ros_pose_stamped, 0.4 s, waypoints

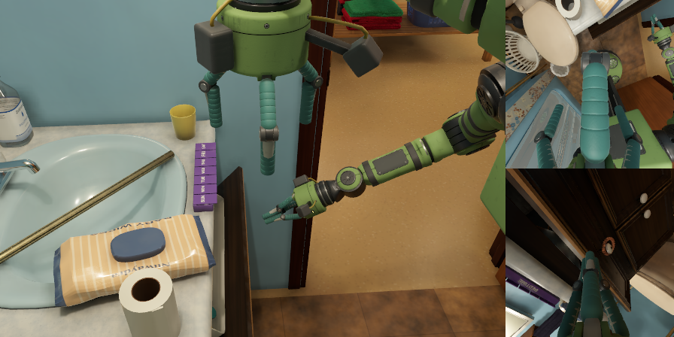R 429 -431 652, 88 0 -47, -47 0 -88, 2. L 475 -32 1176, 0 0 -100, 0 -100 0, 102. Camera 506 348 1439, -4 -78 -62, -100 6 -1
right_pose: {position: {x: 0.4288, y: -0.4314, z: 0.6519}, orientation: {x: -0.607, y: 0.607, z: -0.362, w: 0.364}}
right_gripper: {position: 0.0020}
left_pose: {position: {x: 0.4753, y: -0.0318, z: 1.1762}, orientation: {x: 1.000, y: 0.000, z: 0.000, w: 0.000}}
left_gripper: {position: 0.1020}

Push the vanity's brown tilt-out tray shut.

right_pose: {position: {x: 0.4506, y: -0.4317, z: 0.6260}, orientation: {x: -0.613, y: 0.613, z: -0.352, w: 0.354}}
right_gripper: {position: 0.0000}
left_pose: {position: {x: 0.4759, y: -0.0317, z: 1.1758}, orientation: {x: 1.000, y: 0.000, z: 0.000, w: 0.000}}
